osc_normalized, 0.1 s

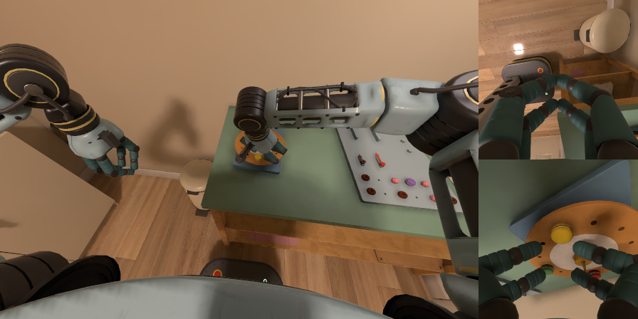R 470 -36 57, 32 -23 -92, 59 81 0, 30, tips 19 -24 109, 19 23 109, -19 23 109, -19 -23 109. L 323 317 126, 0 -1 -100, 98 -17 0, 0, tips 18 5 130, 19 -8 130, -19 -7 130, -19 6 130. Base. Camera 127 10 456, 60 6 -80, 11 -99 0

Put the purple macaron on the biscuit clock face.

[-0.014, -0.171, 0.022, 0.001, -0.002, -0.075, 0.38, 0.000, 0.000, 0.000, 0.000, 0.000, 0.000, 0.000, 0.000, 0.000, 0.000, 0.000, 0.000, 0.000, 0.000, 0.000, 0.000, 0.000, 0.000, 1.00, 0.000, 0.000, 0.000, 0.000, 0.000, 0.000, 0.000, 0.000, 0.000, 0.000, 0.000, 0.000, 0.000, 0.000, 0.000]
